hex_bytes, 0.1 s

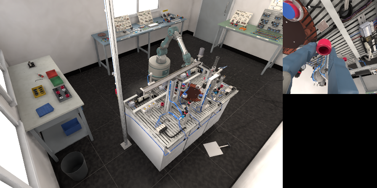R 637 1202 1708, 33 95 -1, 25 -8 97, 37. Base. Camera 2240, 0 68 73, 100 0 0

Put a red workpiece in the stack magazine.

6D08F97E47FB8037DFA68800800800
